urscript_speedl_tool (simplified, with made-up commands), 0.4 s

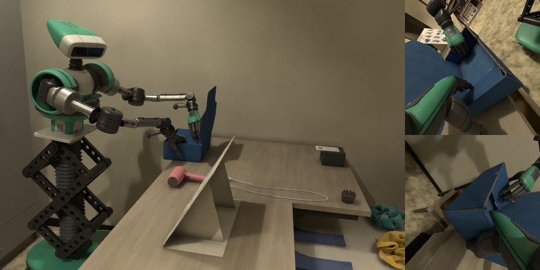R -87 640 1878, 43 88 -20, 19 13 97, 5, tips 14 36 124, 20 56 124, 4 56 125, -12 55 121, -27 54 109. L -21 593 2144, 29 95 4, 10 -7 99, 96, tips 15 12 123, 21 -96 127, 4 -106 125, -13 -107 121, -28 -103 103. Base. Camera 1462, 1 27 96, 100 -3 0

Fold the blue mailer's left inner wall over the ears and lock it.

right: speedl(in_tool([0.000, 0.000, 0.000, 0.00, 0.00, 0.00]), a=5)
right: rq_move(255)
right: set_thumb([0.000, 0.000, 0.000])
right: set_index([0.000, 0.000, 0.000])
right: set_middle([0.000, 0.000, 0.000])
right: set_ring([0.000, 0.000, 0.000])
right: set_little([0.000, 0.000, 0.000])
left: speedl(in_tool([-0.008, -0.001, 0.034, -0.18, -0.43, 0.05]), a=5)
left: rq_move(0)
left: set_thumb([0.000, 0.000, 0.000])
left: set_index([0.000, 0.000, 0.000])
left: set_middle([0.000, 0.000, 0.000])
left: set_ring([0.000, 0.000, 0.000])
left: set_little([0.000, 0.000, 0.000])
set_base([0.000, 0.000, 0.000])
